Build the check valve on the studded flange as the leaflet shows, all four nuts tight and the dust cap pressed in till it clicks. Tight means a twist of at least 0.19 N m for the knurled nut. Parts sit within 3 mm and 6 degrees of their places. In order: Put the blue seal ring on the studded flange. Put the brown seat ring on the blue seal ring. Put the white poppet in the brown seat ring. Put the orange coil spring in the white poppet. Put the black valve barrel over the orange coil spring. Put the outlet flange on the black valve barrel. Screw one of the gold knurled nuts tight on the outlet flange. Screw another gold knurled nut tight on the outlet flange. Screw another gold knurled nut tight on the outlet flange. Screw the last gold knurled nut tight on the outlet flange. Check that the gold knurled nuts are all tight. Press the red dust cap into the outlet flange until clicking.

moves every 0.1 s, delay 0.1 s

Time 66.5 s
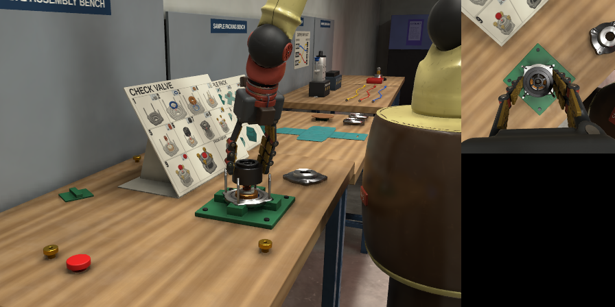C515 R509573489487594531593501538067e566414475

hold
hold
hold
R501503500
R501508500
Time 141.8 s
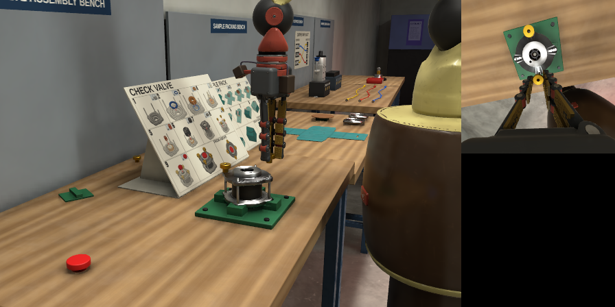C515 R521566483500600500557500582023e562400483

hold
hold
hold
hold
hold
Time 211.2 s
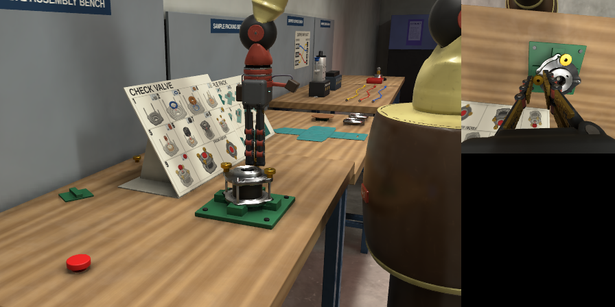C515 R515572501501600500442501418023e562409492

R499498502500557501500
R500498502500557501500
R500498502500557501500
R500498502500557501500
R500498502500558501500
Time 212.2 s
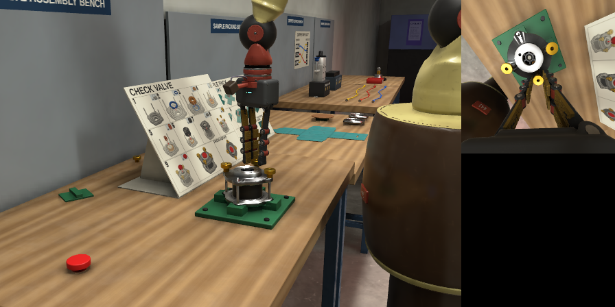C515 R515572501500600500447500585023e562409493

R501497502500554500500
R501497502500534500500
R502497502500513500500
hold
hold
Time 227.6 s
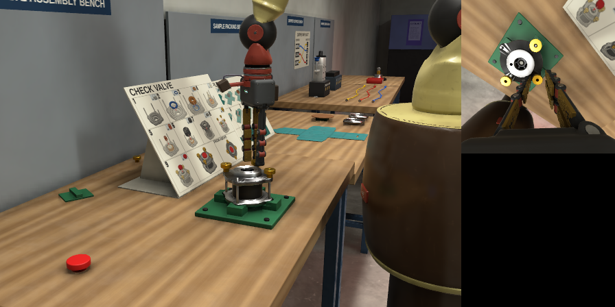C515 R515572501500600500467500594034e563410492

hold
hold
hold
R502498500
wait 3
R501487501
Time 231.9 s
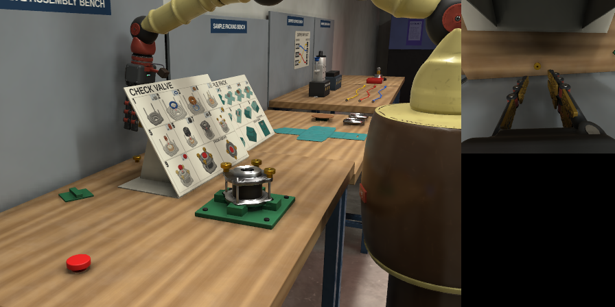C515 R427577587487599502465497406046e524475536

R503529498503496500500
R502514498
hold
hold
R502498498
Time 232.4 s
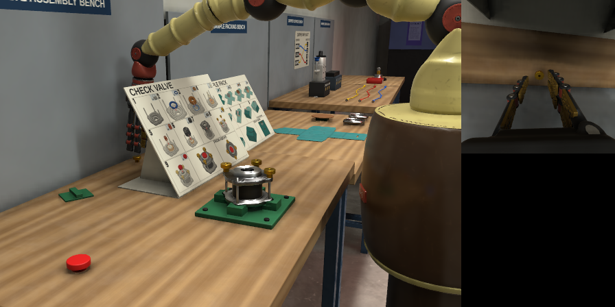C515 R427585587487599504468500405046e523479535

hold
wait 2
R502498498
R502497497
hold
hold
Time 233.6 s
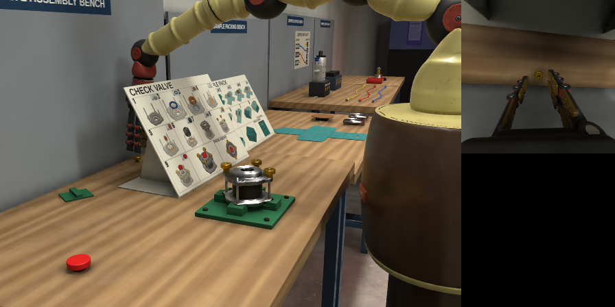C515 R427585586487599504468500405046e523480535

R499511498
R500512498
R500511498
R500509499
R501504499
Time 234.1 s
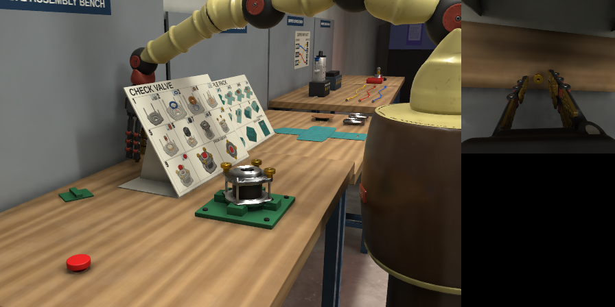C515 R426592586487599504468500405046e522486535

hold
R502498498
R502498498501500500460
R502498498501500500460
R502498499500500500460
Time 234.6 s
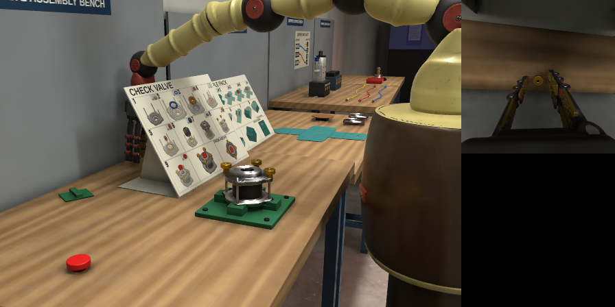C515 R426593586487599505468500405046e522486535

R502497499
hold
hold
R502498498500500501460
R502498498500500501465
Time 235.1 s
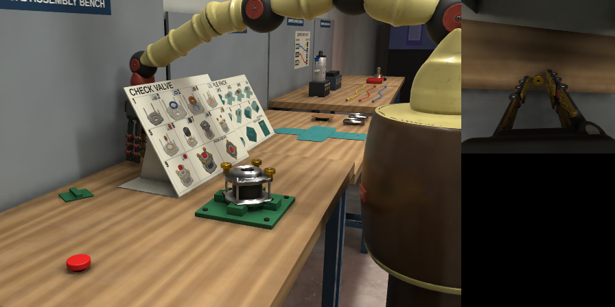C515 R426593586487599504468500405031e522487535

hold
hold
hold
hold
R502486498500501500500
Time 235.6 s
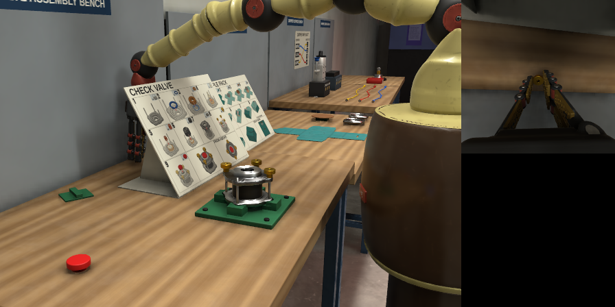C515 R426593586486599504468500405023e522486535

R502472498499503499500
R501455497499505499500
R502446496498506499500
R502438493498505499500
R503435491497504498500
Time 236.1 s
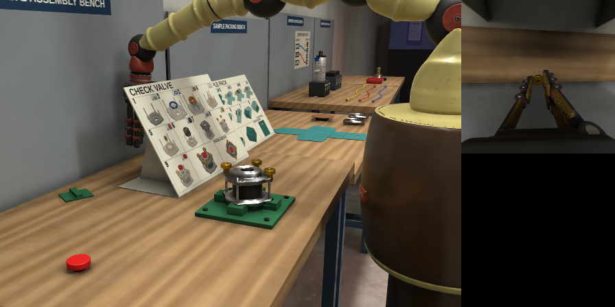C515 R426575586487599503462498408023e523472534

R504434486497503498500
R504435482498502498500
R506437475499498497500
R507441468499494497500
R509449459499490497500
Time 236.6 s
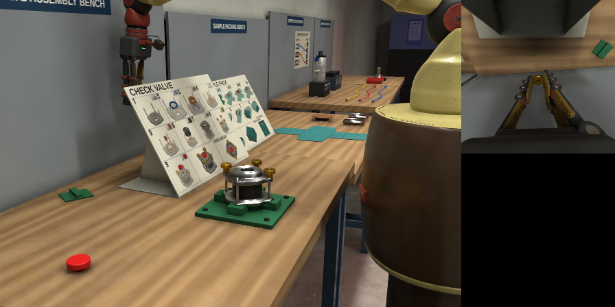C515 R428540575491600500462497408023e527451528

R511456452499485497500
R514465445500481497500
R518471442500479497500
R523477441499478498500
R528481442499477499500
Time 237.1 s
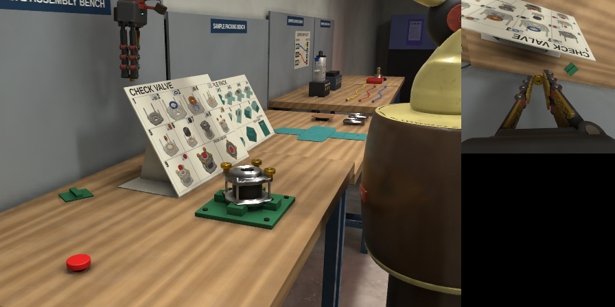C515 R434524551495600499489498401023e536430513

R534487445499476500500
R539492447500476501500
R542497449499477501500
R544501450499478502500
R545506453499480502500
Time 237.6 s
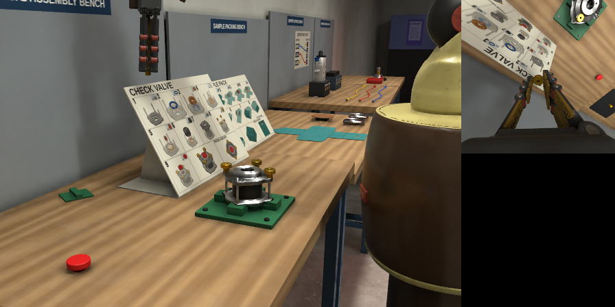C515 R455521521493600496534499406023e555411499

R546511454499481501500
R546516457498483501500
R545520459497485501500
R545524461497487500500
R544528463497489500500
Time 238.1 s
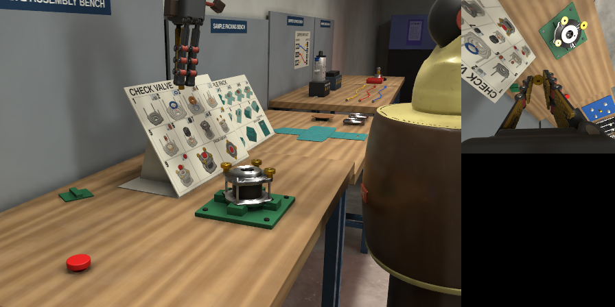C515 R479530498492599491560498420023e571404490

R542533465498490501500
R539537468498490501500
R536543471499491501500
R531548475500492501500
R525547481501494501500
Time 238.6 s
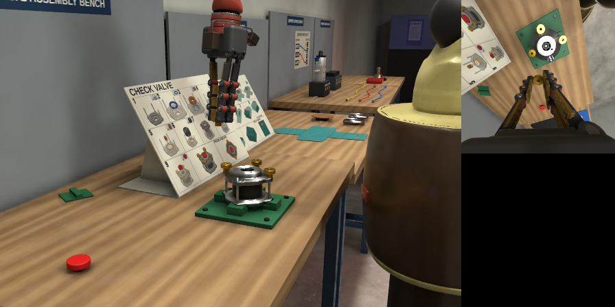C515 R497549483492599488571498430023e575406485

R520542485501495501500
R513533491
R508524496500499501500
R504512500
hold
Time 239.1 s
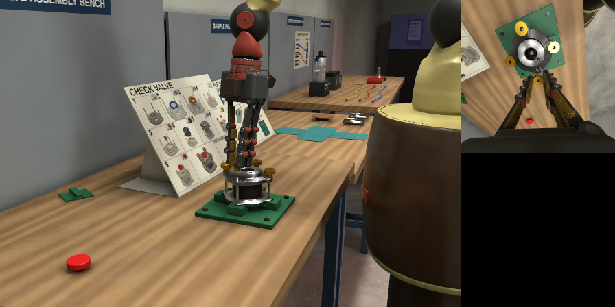C515 R504568477491599489576500435023e568412483

hold
hold
R501498500
hold
hold
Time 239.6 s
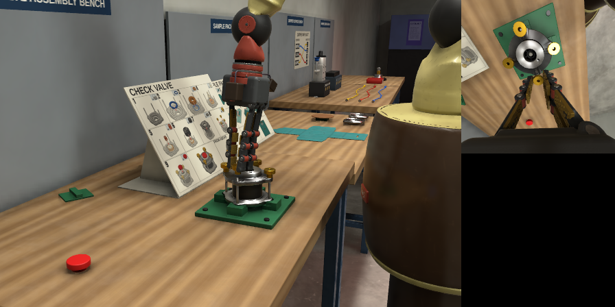C515 R504568477491599489576500434023e569412483

hold
hold
hold
R501499503
hold
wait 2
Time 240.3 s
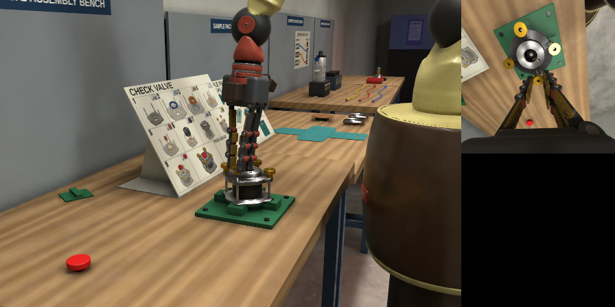C515 R504568478491599489576500434023e568412483

R500503502e499508501
R500506503
R502507503
R500503502
R501504501
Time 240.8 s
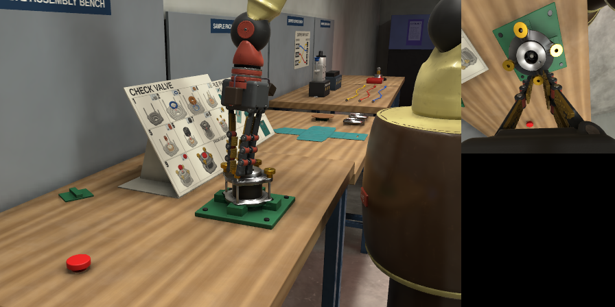C515 R504571478491599489576500434023e568415484

R501505502500500500500
R500504502
hold
hold
R500502502500500500511
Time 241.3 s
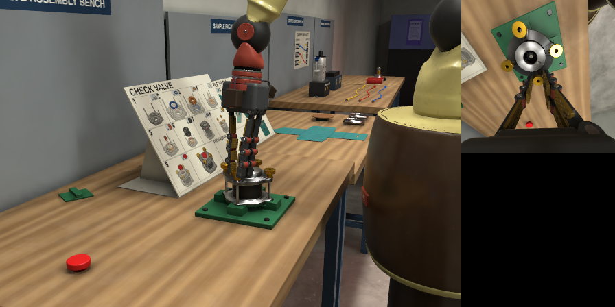C515 R504572478491599489576499435023e567416484

hold
hold
hold
hold
hold
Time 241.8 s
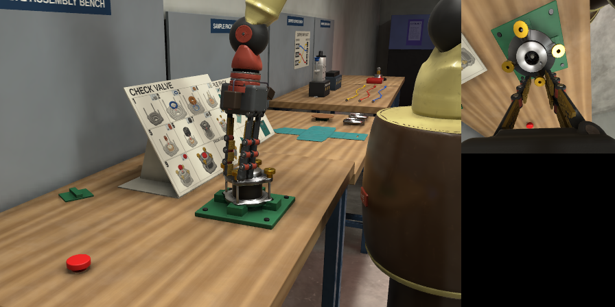C515 R503573478491599489576499435034e567416484

R503495500501500500500
R502492501502500499500
R500492501504500497500
R500496500506500495500
R500500499507500494500
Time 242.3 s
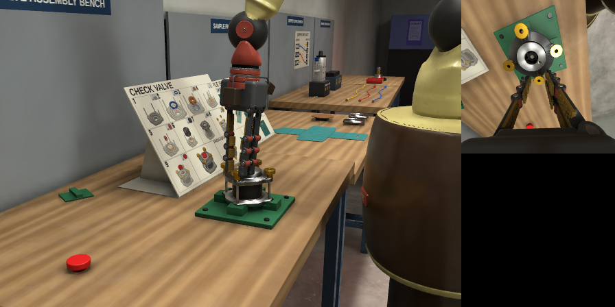C515 R503571478496600495576500435034e566415482

R500501499506500495500
R500500500504490497500
R502499501502471499500
R502498501500457500500
R501498501500452501500
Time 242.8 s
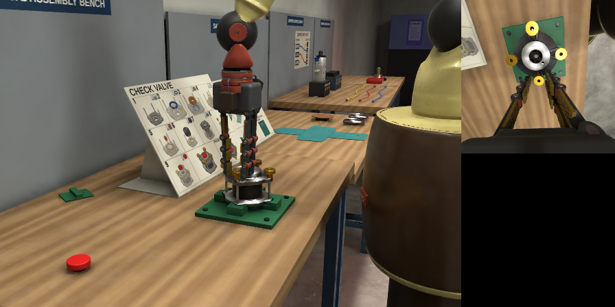C515 R503571478500600500594500465034e563415480

R501499501500452500500
R501500500500452500500
R501499500500452500500
R501499501500452500500
R501498501500452500500
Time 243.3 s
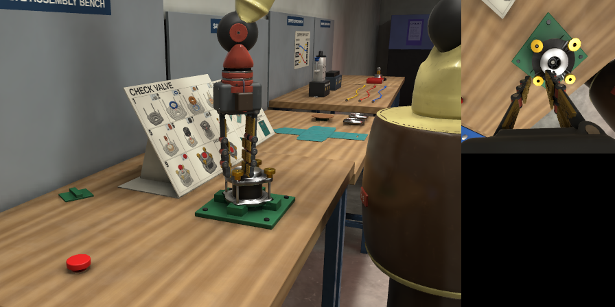C515 R503571477500600500587500550034e563416480

R501498501500452500500
R501498501500452500500
R502499501500452500500
R501499501500462500466
R501498501500481500500
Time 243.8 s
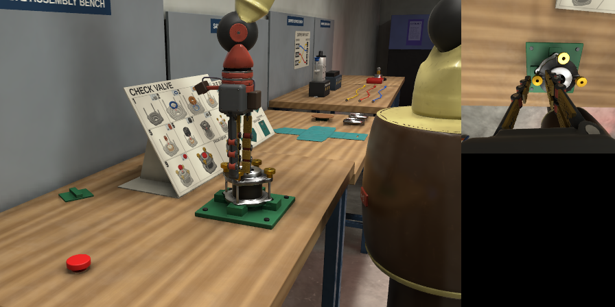C515 R503571478500600500519499598034e562416480

hold
hold
hold
hold
R502498503500500500500
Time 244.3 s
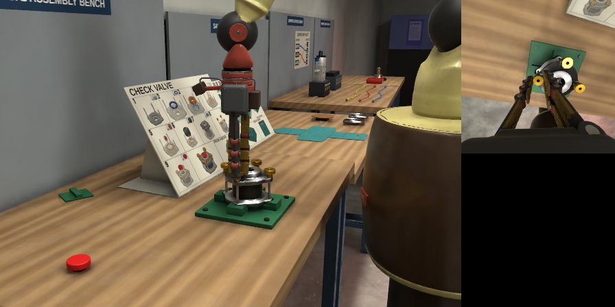C515 R503571477500600500518500598024e562415480

hold
R502499503500512500500
R502499503500534500500
R502498503500551500500
R502498503500558500500
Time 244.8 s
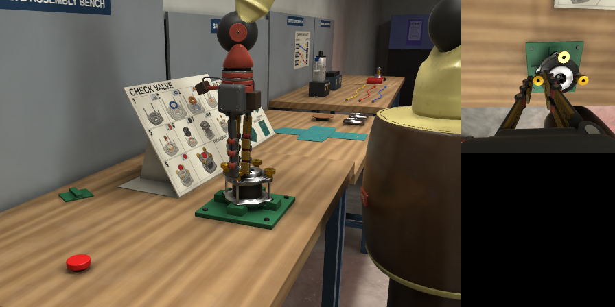C515 R503571477500600500556500583023e563415480

R502498502500559500500
R501498502500558500500
R501498502500558500500
R501498502500558500500
R501498502500559500500
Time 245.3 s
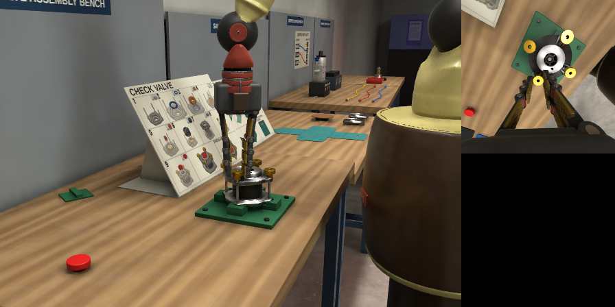C515 R503571477500600500600500494023e562415480

R501498502500559500500
R501498502500558500500
R501498502500558500500
R500498502500558500500
R500498502500558500500
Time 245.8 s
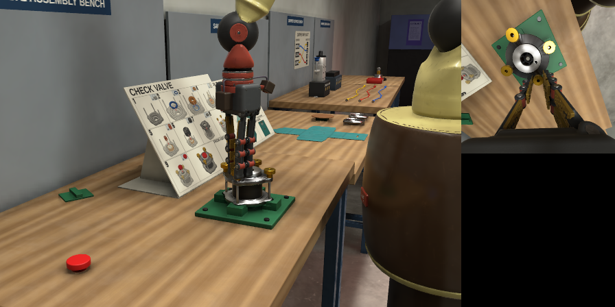C515 R503571477500600500545500411023e562415480

R500498502500559501500
R500498502500559501500
R500498502500558500500
R500498502500558500500
R500498503500559501500
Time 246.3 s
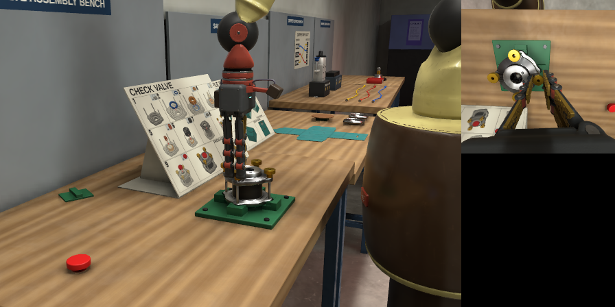C515 R503572477501600500446500416023e562415480

R500498503501559501500
R500498503501558500500
R500498503500558500500
R500498503500558501500
R500498503501558501500
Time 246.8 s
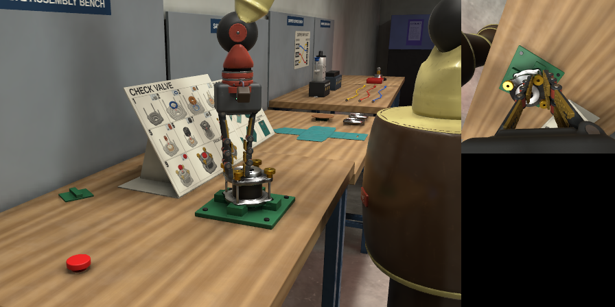C515 R503572477500600499400500504023e562415480

R500498503501559500500
R500498503501559500500
R501498503500558500500
R501498503500558501500e501503500
R501498503501546500500
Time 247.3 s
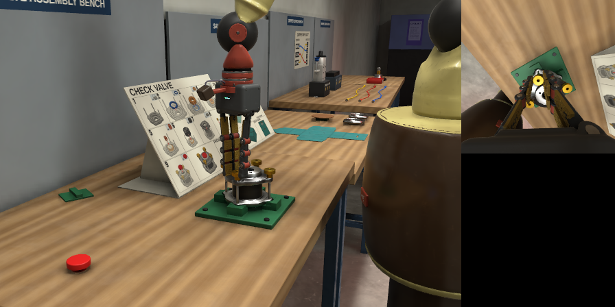C515 R503572477500600499461501592023e562415480

R501498503501524500500
hold
hold
R501498503501501500511
hold
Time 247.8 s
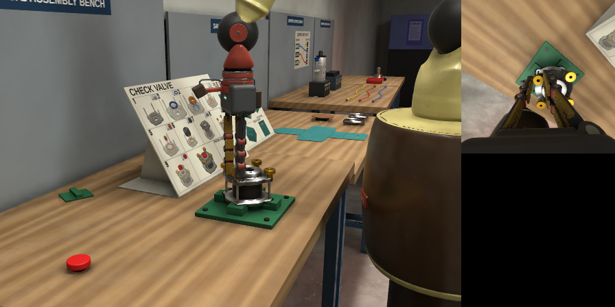C515 R503572477500600500473500596023e563415480

hold
hold
hold
R501498501500500500500
R501498500500496500500
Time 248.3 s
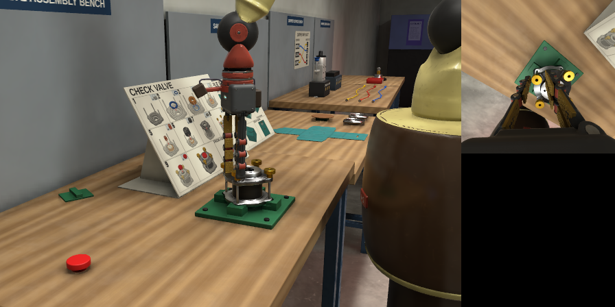C515 R503571478500600500473500596034e563415480

R501498500500477500500
R501499501500456500500
R501499501500445500500
R501499501500443500500
R501498501500443500500
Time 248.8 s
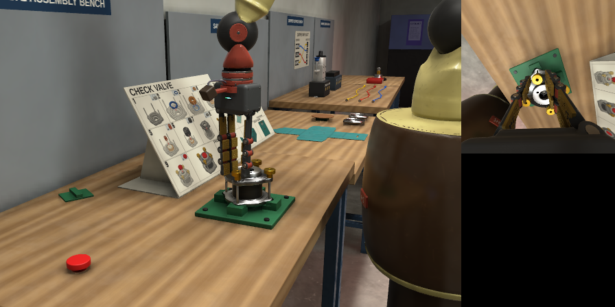C515 R503571478500600500410500544034e562415480

R502498501500443500500
R501498501500443500500
R501499501500443500500
R501499501500443500500
R501498501500443500500
